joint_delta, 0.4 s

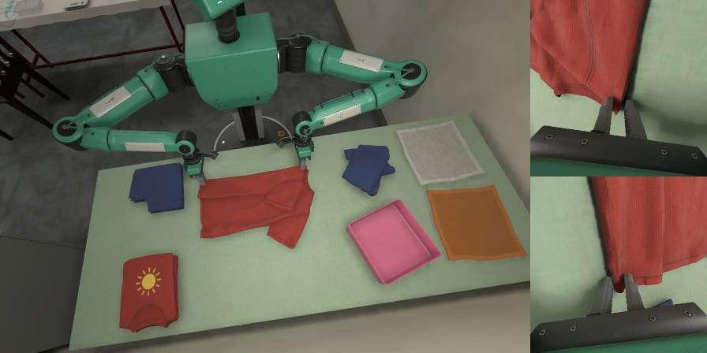R joints 94 57 -109 141 -122 78 0, 427 -216 23, 34 0 -94, 94 0 34, 18. L joints 99 57 -114 142 59 -75 1, 425 217 28, 34 -1 -94, -94 0 -34, 19. Torso joints 481. Base. Camera 865 58 947, -41 0 -91, 13 99 -6

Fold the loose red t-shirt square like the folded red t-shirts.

R550507546504615529469513 L555501546499622470466513 B500500500
